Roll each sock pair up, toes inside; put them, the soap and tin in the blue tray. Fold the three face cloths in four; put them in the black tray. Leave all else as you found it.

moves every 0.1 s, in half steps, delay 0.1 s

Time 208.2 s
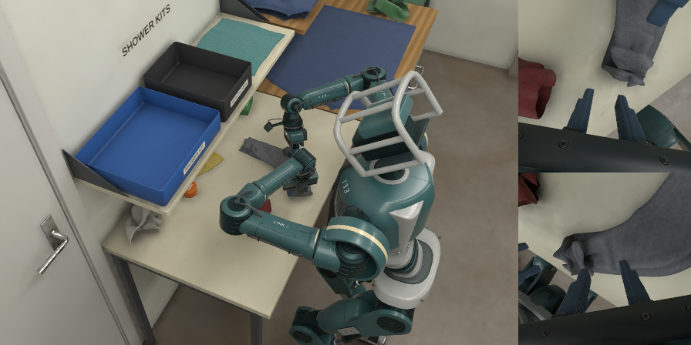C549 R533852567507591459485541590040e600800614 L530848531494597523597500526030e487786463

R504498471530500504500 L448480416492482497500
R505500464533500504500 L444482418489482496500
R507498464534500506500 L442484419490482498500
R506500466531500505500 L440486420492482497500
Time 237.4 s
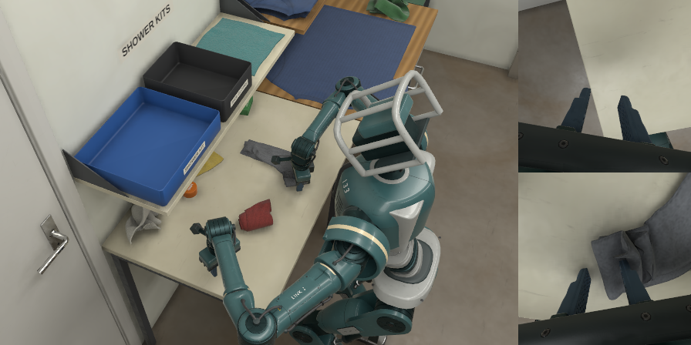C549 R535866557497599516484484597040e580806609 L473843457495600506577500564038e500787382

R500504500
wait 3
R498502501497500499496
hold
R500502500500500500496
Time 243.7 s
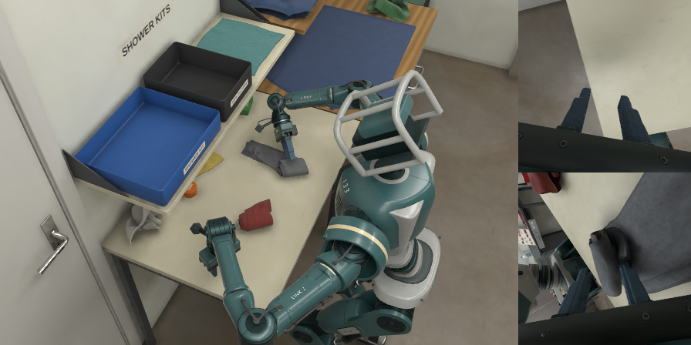C549 R531859576523557421484582555040e591811611 L473843457495600506577500564038e500787382

hold
R499500503507500501500
R499500507515500504500
R496498511526500508500
R495498513531502510500
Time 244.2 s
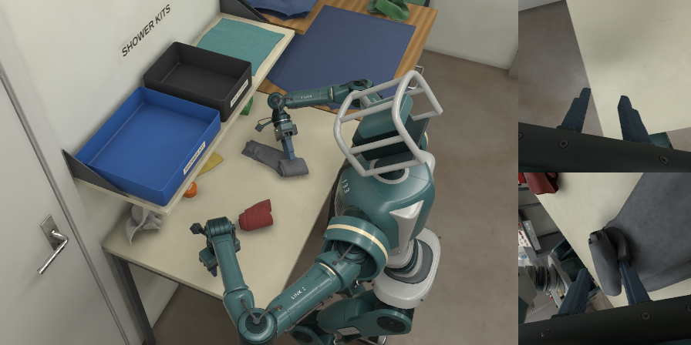C549 R531858577522562425483579559040e592810611 L473843457495600506577500564038e500787382

R497500512536502510500
R497504512536500510500
R498506510536500510500
R497508508536500510500e511478506
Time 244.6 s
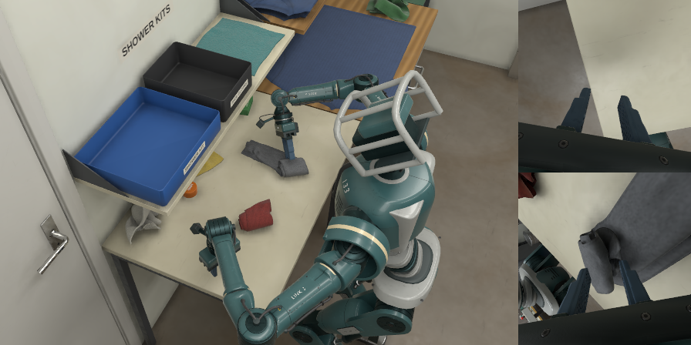C549 R530858579517578440479563575040e595805613 L473843457495600506577500564038e500787382

R499508507536500510500
R497506508536500510500
R499508507536500510500
R499510503536500510500
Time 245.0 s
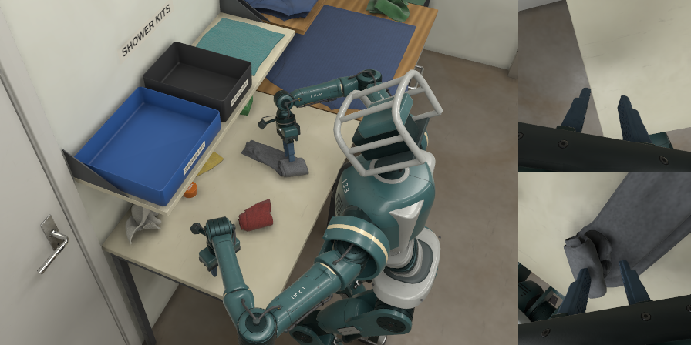C549 R529860581510593465475536590040e597802614 L473843457495600506577500564038e500787382

R502512499536500510500
R501510497534500511500
R502508499528500509500
R500506500520500506500
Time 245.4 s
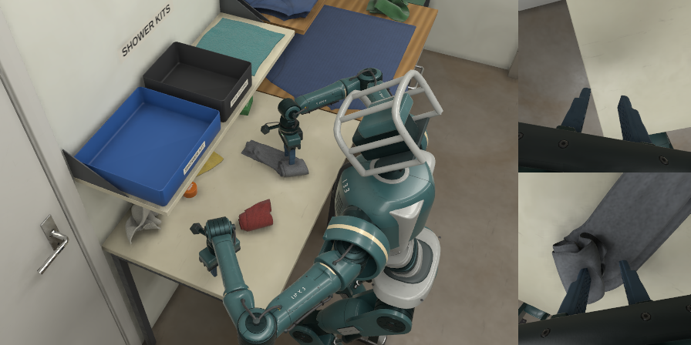C549 R529862582503599490473510596040e598801614 L473843457495600506577500564038e500787382

hold
hold
hold
R501488497504498500506
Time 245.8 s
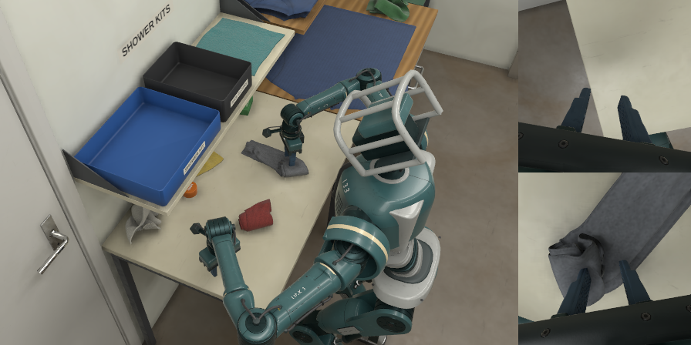C549 R529863582500600500473500596040e597801614 L473843457495600506577500564038e500787382

R502474495510498502500
R504472480515500504500
R505478464519502507500
R510490451520504506500
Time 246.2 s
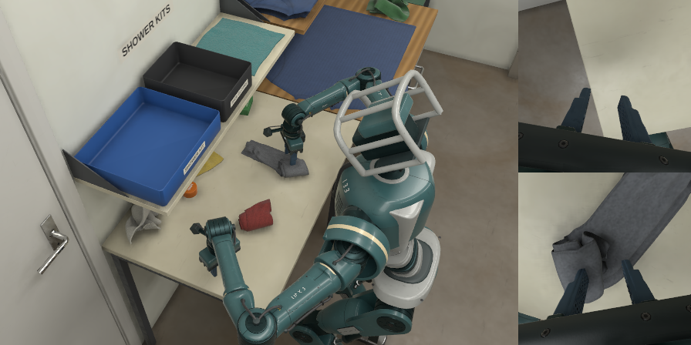C549 R530859580498600506472494596046e596800614 L473843457495600506577500564038e500787382

R510502447522504505500
R507520459520502504500
R503534474514502502500
R502536490509502500500
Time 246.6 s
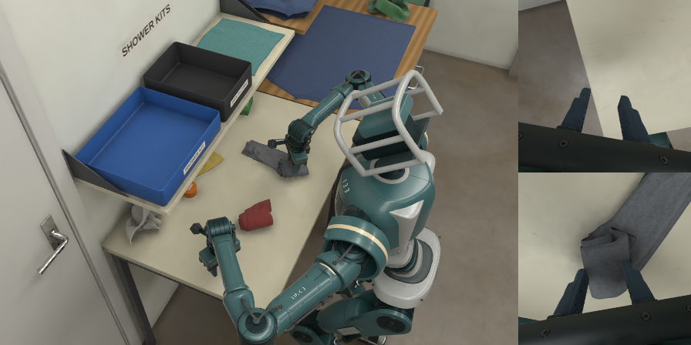C549 R531859570494598521475478594046e587802612 L473843457495600506577500564038e500787382

R500532500e492506497
R500520504501500502500
R499506503
hold
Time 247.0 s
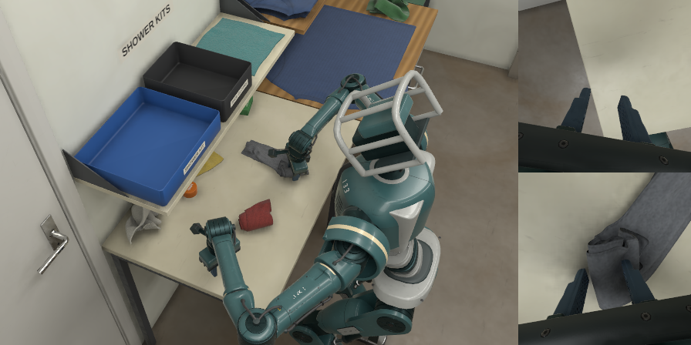C549 R531865569494596526476474593046e585804611 L473843457495600506577500564038e500787382

hold
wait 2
R500502500500500500469
R499504503
hold
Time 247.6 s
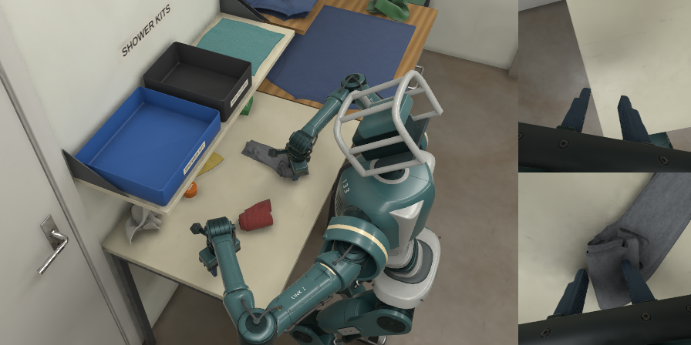C549 R531865569493596526476474593043e585804611 L473843457495600506577500564038e500787382

hold
R500504500
R500506500
hold
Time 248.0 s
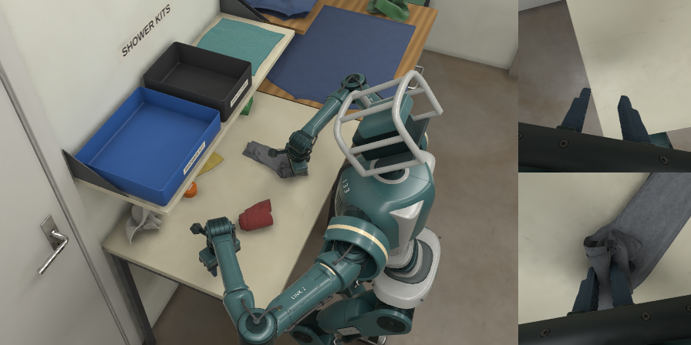C549 R531865569493596526476473593016e585804611 L473843457495600506577500564038e500787382

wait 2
R500504500499500498497
hold
R500504500499500498497
hold
